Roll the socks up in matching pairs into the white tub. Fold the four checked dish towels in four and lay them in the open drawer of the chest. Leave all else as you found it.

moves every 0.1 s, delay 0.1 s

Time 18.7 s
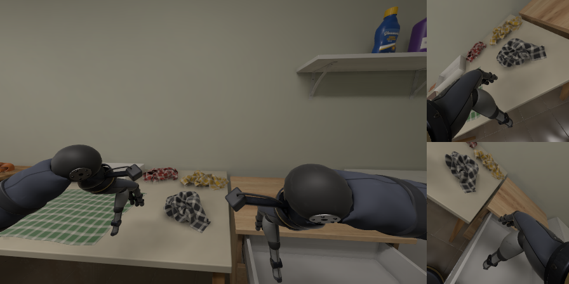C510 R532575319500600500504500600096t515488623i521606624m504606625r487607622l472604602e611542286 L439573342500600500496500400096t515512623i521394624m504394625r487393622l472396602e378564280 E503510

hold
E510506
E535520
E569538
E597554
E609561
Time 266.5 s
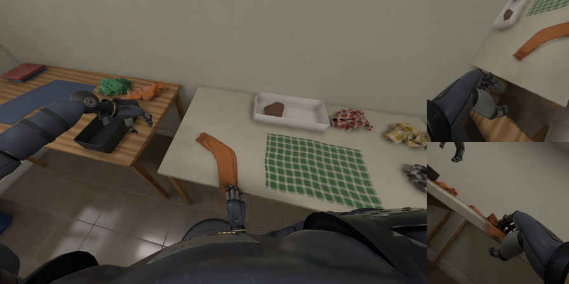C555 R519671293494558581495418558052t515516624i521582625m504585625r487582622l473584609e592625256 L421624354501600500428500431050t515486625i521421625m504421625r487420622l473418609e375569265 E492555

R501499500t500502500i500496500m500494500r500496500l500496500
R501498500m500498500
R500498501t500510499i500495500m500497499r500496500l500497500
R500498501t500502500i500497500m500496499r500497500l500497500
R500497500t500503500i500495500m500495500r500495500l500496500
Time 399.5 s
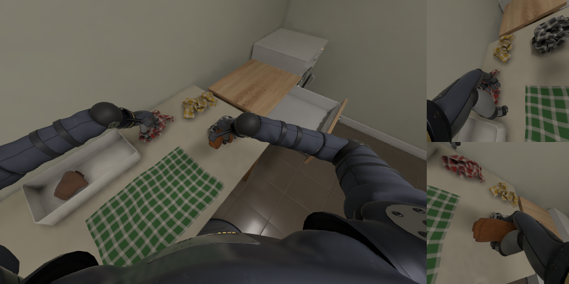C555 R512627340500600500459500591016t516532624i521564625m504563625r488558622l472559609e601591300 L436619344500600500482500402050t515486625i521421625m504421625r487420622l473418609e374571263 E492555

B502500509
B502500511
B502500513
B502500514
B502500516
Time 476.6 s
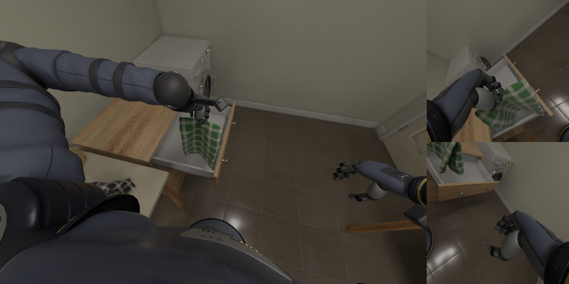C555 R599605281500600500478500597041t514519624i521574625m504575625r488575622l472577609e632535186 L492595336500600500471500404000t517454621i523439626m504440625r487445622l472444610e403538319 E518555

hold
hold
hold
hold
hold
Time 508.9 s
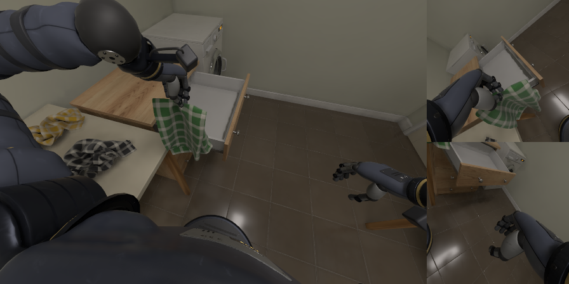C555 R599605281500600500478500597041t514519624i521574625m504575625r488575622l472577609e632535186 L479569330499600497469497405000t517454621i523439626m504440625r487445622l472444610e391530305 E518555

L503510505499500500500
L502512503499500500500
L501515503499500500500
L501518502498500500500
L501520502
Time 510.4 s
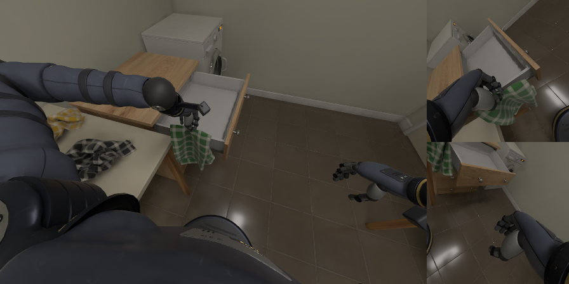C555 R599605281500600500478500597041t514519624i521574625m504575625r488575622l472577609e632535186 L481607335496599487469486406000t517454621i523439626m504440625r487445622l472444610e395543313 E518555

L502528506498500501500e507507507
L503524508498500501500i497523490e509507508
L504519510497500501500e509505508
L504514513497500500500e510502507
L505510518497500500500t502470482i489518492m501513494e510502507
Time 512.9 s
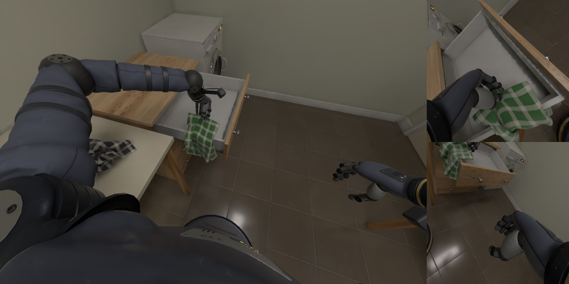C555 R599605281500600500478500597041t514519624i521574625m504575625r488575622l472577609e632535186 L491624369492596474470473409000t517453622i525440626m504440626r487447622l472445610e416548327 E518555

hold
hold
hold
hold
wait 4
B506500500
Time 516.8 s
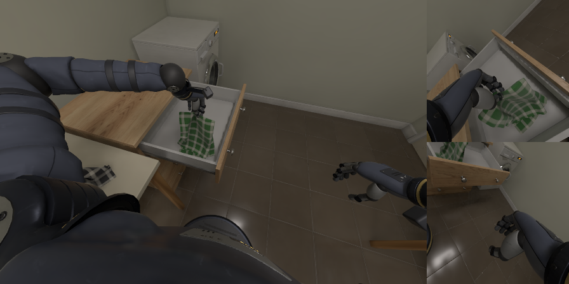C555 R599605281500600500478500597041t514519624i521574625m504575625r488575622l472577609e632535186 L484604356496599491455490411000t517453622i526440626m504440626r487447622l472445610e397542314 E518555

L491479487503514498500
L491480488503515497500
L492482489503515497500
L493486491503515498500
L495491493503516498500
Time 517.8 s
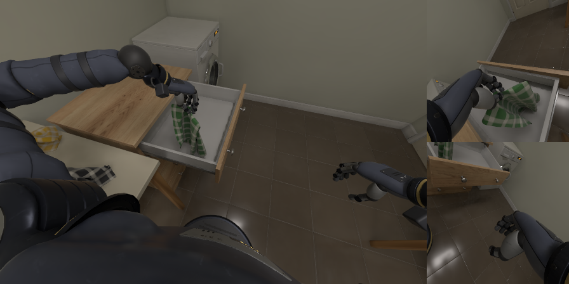C555 R599605281500600500478500597041t514519624i521574625m504575625r488575622l472577609e632535186 L478592348500600500415500447000t518453622i526440626m504440626r487447622l472445610e385543302 E518555

L498499498500515500500
L498499498499515500500
L499499499499515500500
L499499499500514500500
L499500499500514500500
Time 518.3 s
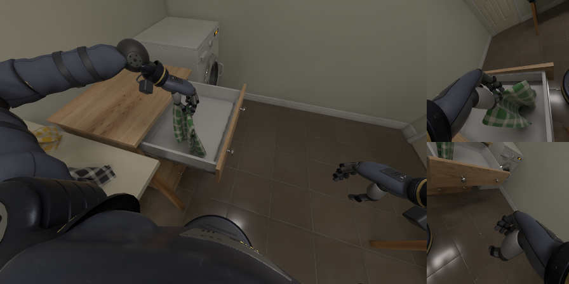C555 R599605281500600500478500597041t514519624i521574625m504575625r488575622l472577609e632535186 L477591347500600500403500474000t518453622i526440626m504440626r487447622l472445610e385544303 E518555

L499499499500513500500e505497505
L500499500500512500500
L500499500500511500500
L499500499500511500500
L499500499500510500500
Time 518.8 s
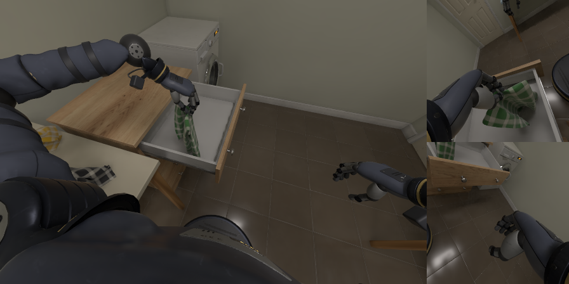C555 R599605281500600500478500597041t514519624i521574625m504575625r488575622l472577609e632535186 L477591347500600500400500497000t518453622i526440626m504440626r487447622l472445610e387543305 E518555

L500500500500509500500
L500500500500509500500
L500500500500509500500
L500500500500509500500
L500499500500508500500
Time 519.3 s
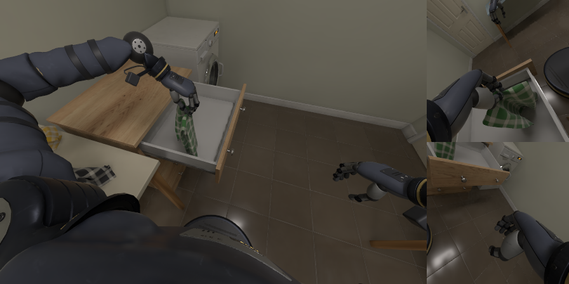C555 R599605281500600500478500597041t514519624i521574625m504575625r488575622l472577609e632535186 L477591346500600500401500515000t518453622i526440626m504440626r487447622l472445610e389544307 E518555

hold
hold
hold
R500499500 L500499500
R500495500e500495500 L500495500e500492500
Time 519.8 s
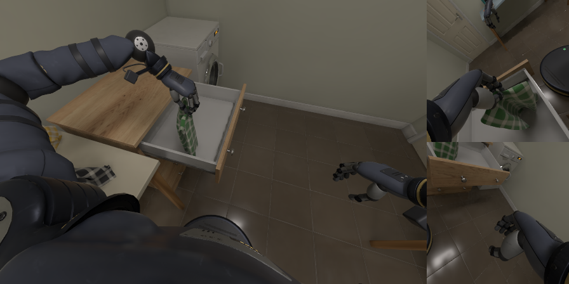C555 R599605281500600500478500597041t514519624i521574625m504575625r488575622l472577609e632535186 L477591346500600500403500522000t518453622i526440626m504441626r487447622l472445610e390544309 E518555

R500489500e500488500 L500489500e500486500
R500482500e500482500 L500482499e500482500
R500478499e500480499 L500478499e500480500
R500473499e499477498 L500473500e501477501
R500474500e499476499 L500474500e501477501
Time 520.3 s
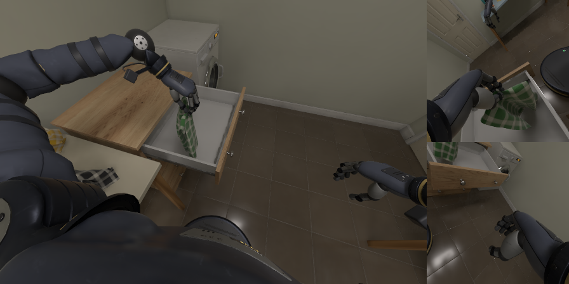C555 R599604281500600500478500597041t514519624i521574625m504575625r488575622l472577609e632534185 L477590346500600500403500522000t518453622i526440626m504441626r487447622l472445610e390542309 E518555

R500479500e500479501 L500479500e500479500
R500480500e500480500 L500480500e500480500
R500480500e500480500 L500480500e500480500
R500480500e500480500 L500480500e500480500
R500481500e500481501 L500481500e500481500
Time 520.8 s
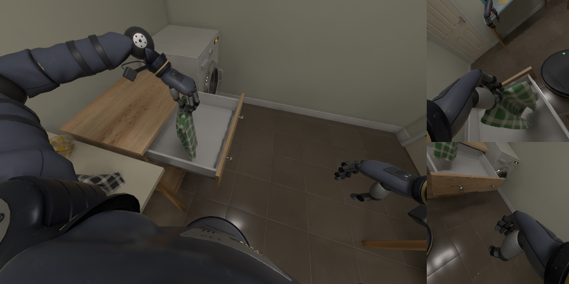C555 R599603281500600500478500597041t514519624i521574625m504575625r488575622l472577609e631533185 L477589346500600500403500522000t518453622i526440626m504441626r487447622l472445610e390542309 E518555

R500481500e500481500 L500481500e500481500
R500482500e500481500 L500482500e500481500
R500482500e500482500 L500482500e500482500
R500483500e500483500 L500483499e500483500
R500484500e500483500 L500483499e500483500
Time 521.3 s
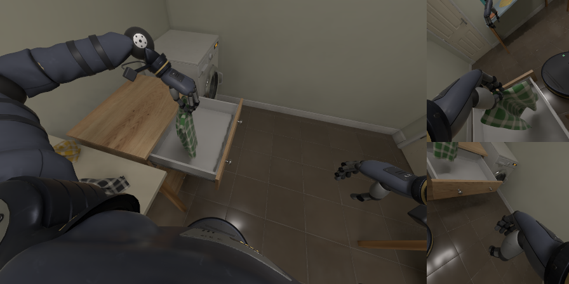C555 R599603281500600500478500597041t514519624i521574625m504575625r488575622l472577609e631534185 L477589346500600500403500522000t518453622i526440626m504441626r487447622l472445610e390543309 E518555

R500484500e500484500 L500483500e500484501
R500483500e500484500 L500483500e500483501
R500483500e500483500 L500483500e500482501
R500486499e501483501 L500486500e500483501
R500491499e501487501 L500491500e500487501
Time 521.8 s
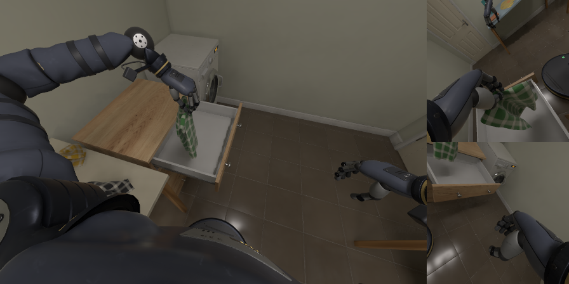C555 R599604281500600500478500597041t514519624i521574625m504575625r488575622l472577609e632534185 L477590346500600500403500522000t518453622i526440626m504441626r487447622l472445610e390542309 E518555

Re500494502
hold
hold
hold
hold
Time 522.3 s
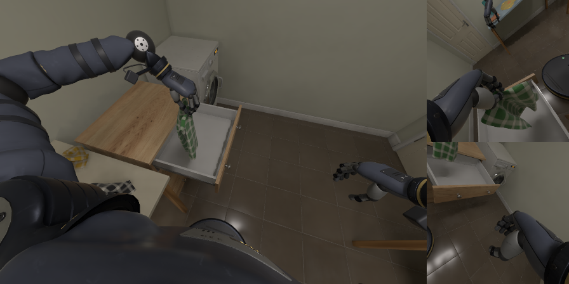C555 R599605281500600500478500597041t514519624i521574625m504575625r488575622l472577609e632535186 L477591346500600500402500522000t518453622i526440626m504441626r487447622l472445610e390544308 E518555

R500500500 B499500500
B493500500
B482500500
B471500500
B461500501
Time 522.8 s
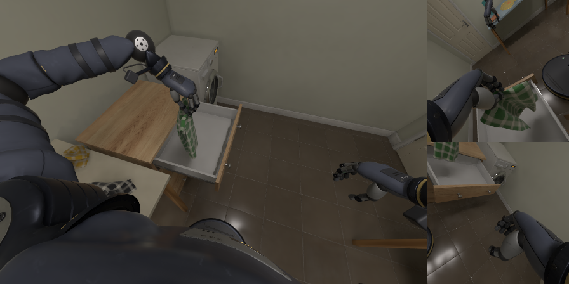C555 R599605281500600499478501597041t514519624i521574625m504575625r488575622l472577609e631535184 L477591346500600500402500522000t518453622i526440626m504441626r487447622l472445610e390544307 E518555

L498497495 B452500501
B445500501
B439500500
B435500500
B433500500
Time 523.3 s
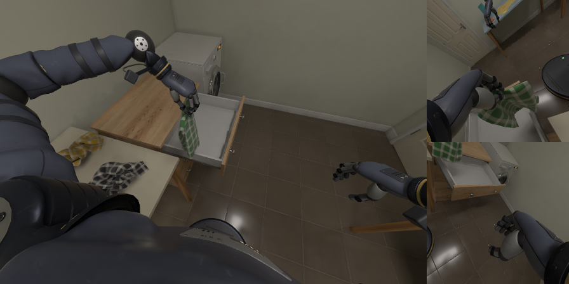C555 R599605281500600500478500597041t514519624i521574625m504575625r488575622l472577609e632535185 L477591346500600500403500522000t518453622i526440626m504441626r487447622l472445610e390544308 E518555

B433500501
B435500501
B440500501
B446500500
B453500500
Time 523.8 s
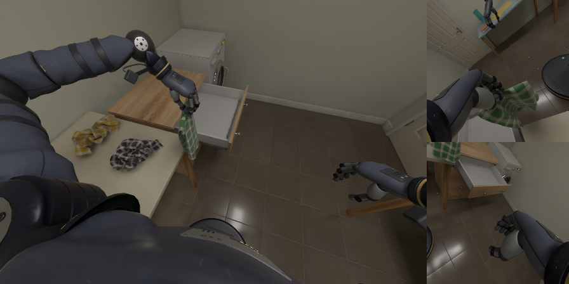C555 R599605282500600500478500597041t514519624i521574625m504575625r488575622l472577609e632535187 L477591346500600500402500522000t518453622i526440626m504441626r487447622l472445610e391544309 E518555

B461500500
B471500501
B483500500
B494500501
B499500504
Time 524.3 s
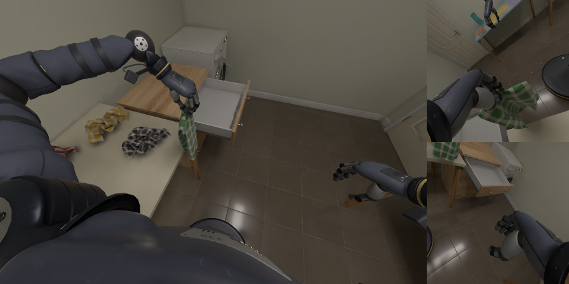C555 R599605282500600500478500597041t514519624i521574625m504575625r488575622l472577609e632535187 L477591347500600501402500522000t518453622i526440626m504441626r487447622l472445610e391544310 E518555

B500500510
B501500517
B501500525
L498499499 B500500532
R499500501 B500500538
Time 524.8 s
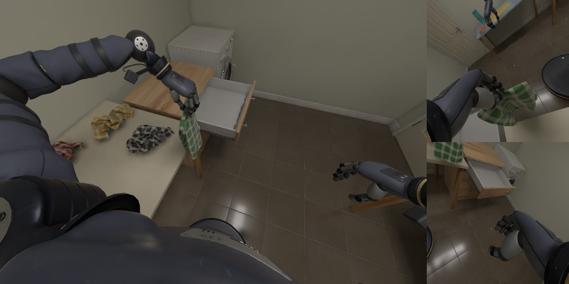C555 R599605281500600500478500597041t514519624i521574625m504575625r488575622l472577609e632535186 L477591346500600500403500522000t518453622i526440626m504441626r487447622l472445610e390544309 E518555

B500500543
B500500549
L499500499 B500500555
R499499500 B500500561
B500500565
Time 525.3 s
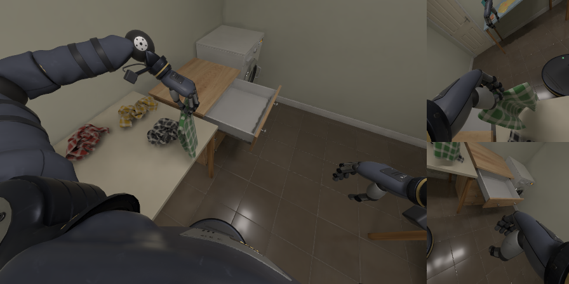C555 R599605281500600500478500597041t514519624i521574625m504575625r488575622l472577609e633535189 L476591346500600500403500522000t518453622i526440626m504441626r487447622l472445610e388544306 E518555

B500500569
B500500573
B500500577
B500500579
B500500581
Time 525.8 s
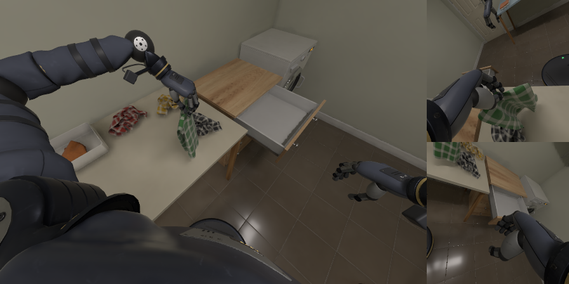C555 R599605282500600500478500597041t514519624i521574625m504575625r488575622l472577609e632535186 L476591346500600500403500522000t518453622i526440626m504441626r487447622l472445610e390544308 E518555

L499499500 B500500583
B500500584
B500500585
B500500585
B500500584
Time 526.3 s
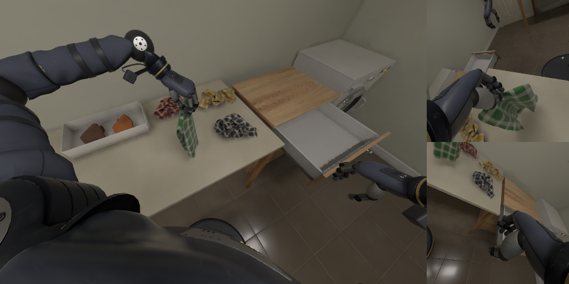C555 R599605282500600500478500597041t514519624i521574625m504575625r488575622l472577609e632535186 L476591346500600500403500522000t517453622i526440626m504441626r487447622l472445610e390544308 E518555

B500500583
R500500500 B500500581
B500500579
B500500576
B500500572
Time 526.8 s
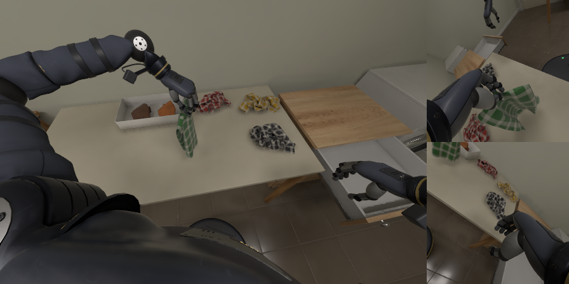C555 R599605282500600500478500597041t514519624i521574625m504575625r488575622l472577609e632535186 L476591346500600500403500522000t517453622i526440626m504440626r487447622l472445610e390544308 E518555

Li494523490 B500500568
B500500563
B500500559
L501500499i498525489 B500500553
Lt506471482 B500500548
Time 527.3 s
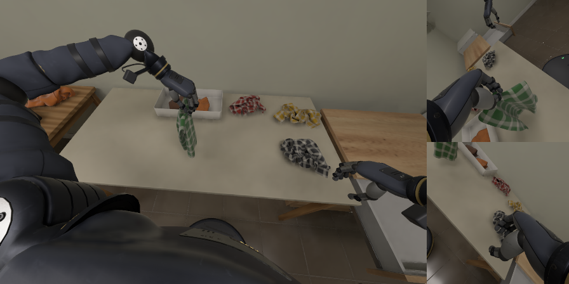C555 R599605282500600500478500597041t514519624i521574625m504575625r488575622l472577609e632535186 L476591346500600500403500522000t514453621i520439626m504441626r487447622l472445610e390544308 E518555

R500500499 B500500542
Li496524489 B500500536
B500500529
R501500499 L501500500 B500500522
B500500515
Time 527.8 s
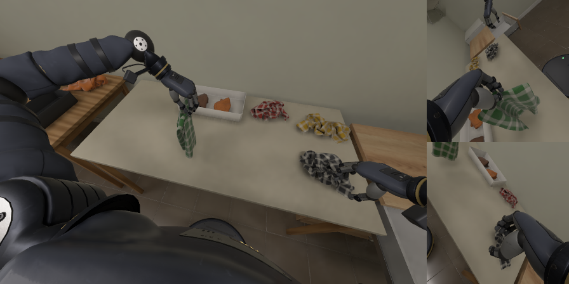C555 R599605282500600500478500597041t514519624i521574625m504575625r488575622l472577609e632535186 L477591346500600500403500522000t516453622i523440626m505441626r487447622l472445610e390544308 E518555

R501500499 L502499500 B500500508
L501499500
hold
hold
E497500
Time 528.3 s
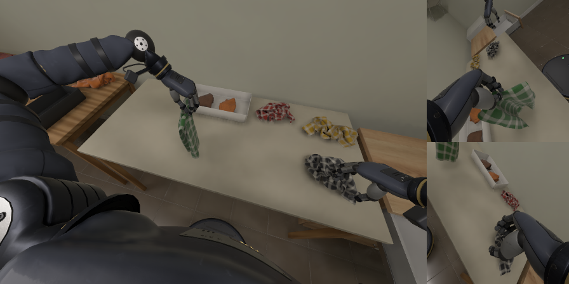C555 R599605281500600500478500597041t514519624i521574625m504575625r488575622l472577609e632535186 L477591346500600500403500522000t516453622i523440626m505441626r487447622l472445610e390544309 E518555

E482500
E465500
E457500
E467500
hold
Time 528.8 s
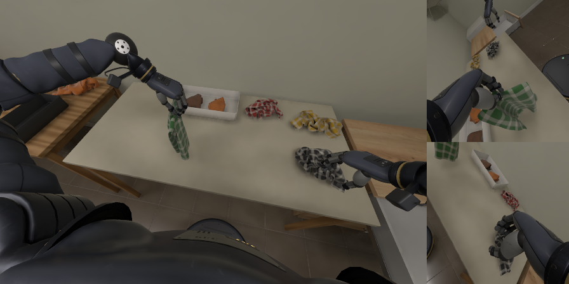C555 R593605292500600500467500594041t514519624i521574625m504575625r488575622l472577609e636535200 L464591343500600500401500511000t516453622i523440626m505441626r487447622l472445610e382544296 E512555

hold
hold
hold
hold
hold
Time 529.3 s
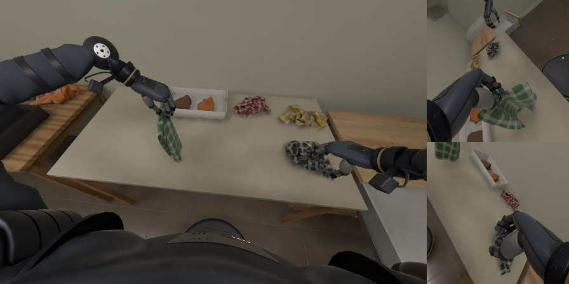C555 R589605297500600500461500592041t514519624i521574625m504575625r488575622l472577609e637535209 L457591340500600500400500505000t516453622i523440626m505441626r487447622l472445610e378544288 E508555

hold
hold
hold
hold
hold
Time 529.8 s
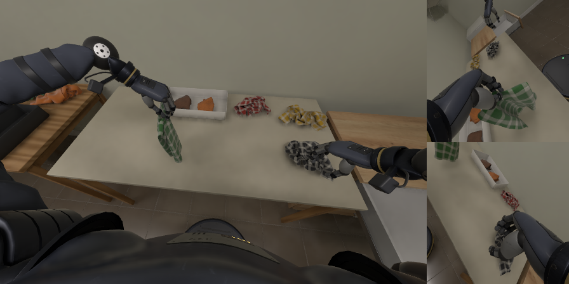C555 R589605297500600500461500592041t514519624i521574625m504575625r488575622l472577609e637535209 L457591340500600500400500505000t516453622i523440626m505441626r487447622l472445610e378544288 E508555

hold
hold
hold
hold
hold
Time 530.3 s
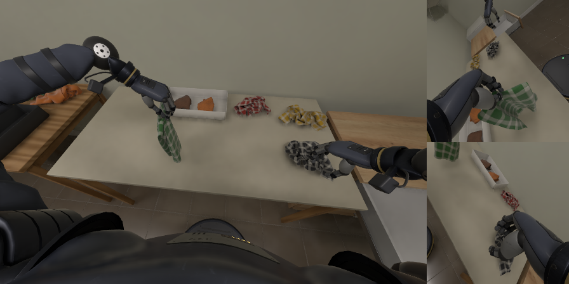C555 R589605297500600500461500592041t514519624i521574625m504575625r488575622l472577609e637535209 L457591340500600500400500505000t516453622i523440626m505441626r487447622l472445610e378544288 E508555

hold
hold
hold
hold
hold
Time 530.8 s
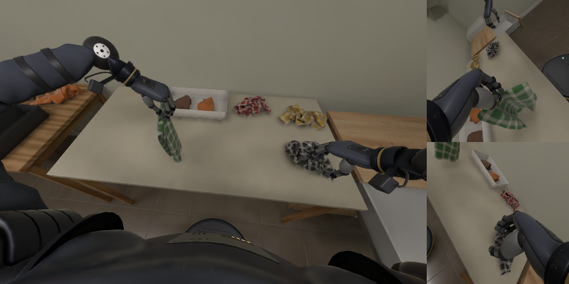C555 R589605297500600500461500592041t514519624i521574625m504575625r488575622l472577609e637535209 L457591340500600500400500505000t516453622i523440626m505441626r487447622l472445610e378544288 E508555

hold
hold
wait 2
R492501502500498501500
R484502503499495501500 L499499501
R480503503499494501500
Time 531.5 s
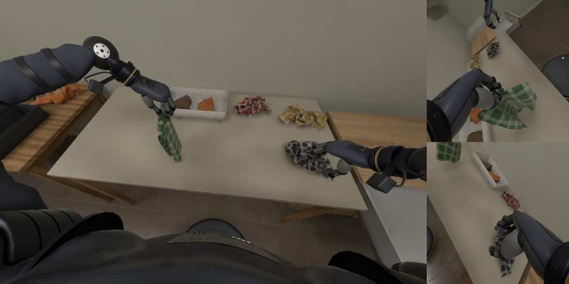C555 R586605298499600500459500591041t514519624i521574625m504575625r488575622l472577609e638536210 L457591340500600500400500505000t516453622i523440626m505441626r487447622l472445610e378544288 E508555

R480504504499495501500 L499499502
R479504504499494502500 L499499502
R477503503498494502500 L499499501
R476503503498493502500 L499499501
R475504504499493502500 L498499502500501500500
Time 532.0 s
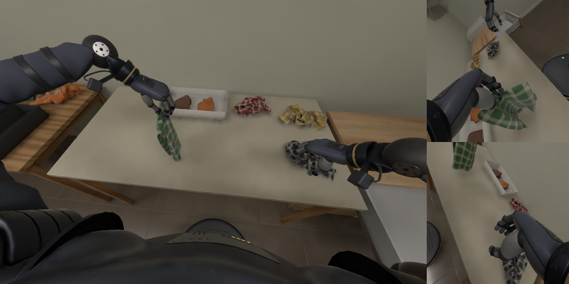C555 R573607300496600496448501585041t514519624i521574625m504575625r488575622l472577609e641552222 L456590341500600500400500505000t516453622i523440626m505441626r487447622l472445610e378544288 E508555

R473505505499492502500 L498499502
R471506505499492502500 L499499501
R469506505498492502500 L499498502
R467507505498491502500 L498498502
R466507506498490502500 L498498502
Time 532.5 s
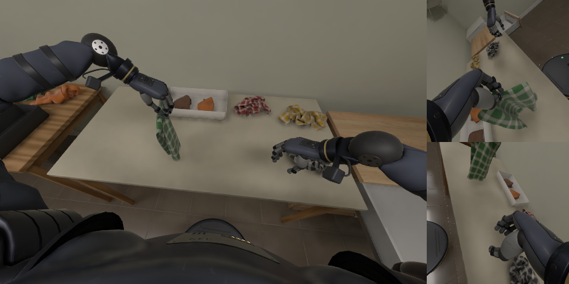C555 R557611302494600493435501576041t514519624i521574625m504575625r488575622l472577609e638571238 L455590342500600500400500506000t516453622i523440626m505441626r487447622l472445610e379544288 E508555

R465508505498490503500 L498498502
R463508505498490503500 L498498502500501500500
R463508505498489503500 L498498502
R463508505498489503500 L498498502
R462509505497490503500 L498498503
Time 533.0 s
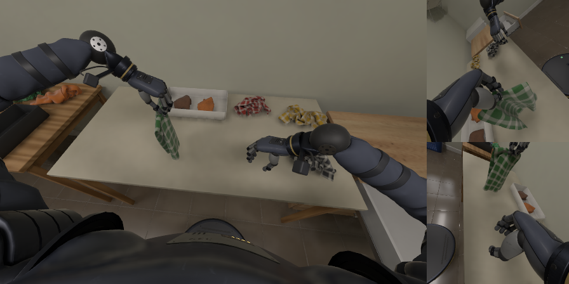C555 R539615305491599487422501563041t514519624i521574625m504575625r488575622l472577609e629585253 L454589343500600500400500507000t516453622i523440626m505441626r487447622l472445610e379544289 E508555

R462509505496490503500 L498498502
R462510505496490502500 L498499502500501500500
R463510504496490502500 L498499502
R465509504495490502500 L499498502500501500500
R466510504495490502500 L499498502
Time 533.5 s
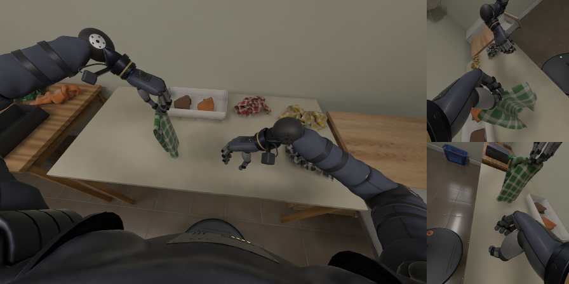C555 R519620307490597477412502547041t514519624i521574625m504575625r488575622l472577609e614595269 L453588344500600500400500508000t516453622i523440626m505441626r487447622l472445610e379543289 E508555

R467510505496491503500 L499498501
R469509505496492503500 L498498501500501500500
R471509503496492502500 L498498501
R473508503497492501500 L499498501
R475508503497493502500 L499498501
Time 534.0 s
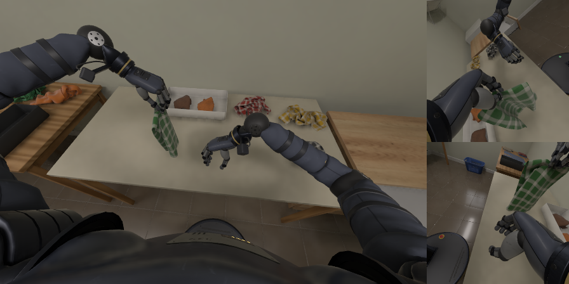C555 R502625309491594468405502531041t514519624i521574625m504575625r488575622l472577609e598600281 L453587345500600500400500509000t516453622i523440626m505441626r487447622l472445610e380543290 E508555

R476507504497494502500 L499498501
R477508503497494501500 L500498501500501500500
R479507502497494501500 L500498501
R480507502497495502500 L499499501
R481506502498495502500 L499499501
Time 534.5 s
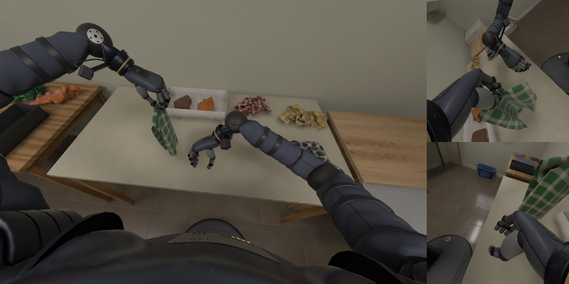C555 R489629310493592461402501519041t514519624i521574625m504575625r488575622l472577609e584602287 L452586346501600500401500510000t516453622i523440626m505441626r487447622l472445610e380543290 E508555

R483506502498495501500
R490503501 L500499500
R497501501
hold
hold
